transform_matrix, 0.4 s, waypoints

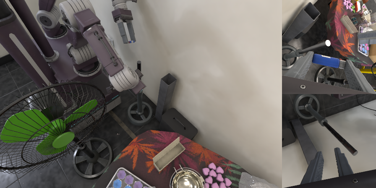R 171 -471 256, 48 35 -80, -8 93 36, 27. L 287 -270 299, -23 -67 -70, -81 -27 53, 70. Camera -121 -847 869, 35 42 -84, 76 -65 0
right matrix: -0.871 -0.080 0.485 0.171 0.112 0.929 0.354 -0.471 -0.478 0.362 -0.800 0.256; gripper: 0.027
left matrix: 0.547 -0.805 -0.230 0.287 -0.687 -0.274 -0.674 -0.270 0.479 0.526 -0.702 0.299; gripper: 0.070

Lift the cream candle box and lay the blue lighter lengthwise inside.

right matrix: -0.885 -0.296 0.359 0.151 -0.184 0.931 0.314 -0.518 -0.428 0.212 -0.879 0.228
left matrix: 0.737 -0.641 -0.212 0.289 -0.620 -0.518 -0.589 -0.235 0.268 0.566 -0.780 0.304; gripper: 0.060
